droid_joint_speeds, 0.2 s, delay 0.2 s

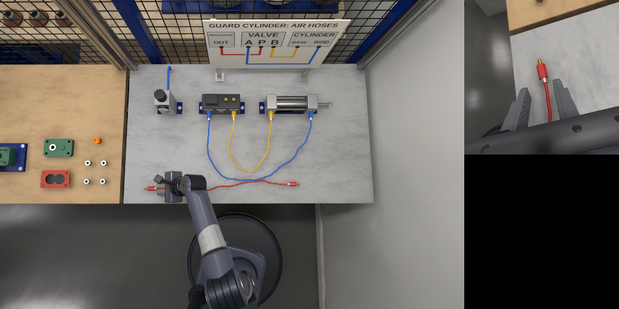R joints -36 24 88 47 62 -91, 356 389 63, -20 64 -74, 96 28 -2, 33. Torso joints 331. Base. Camera 412 117 1125, 13 3 -99, 24 -97 0

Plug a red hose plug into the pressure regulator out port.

[-0.23, 0.19, -0.03, 0.03, -0.29, 0.06, 0.70, 0.000, 0.000, 0.000, 0.00]
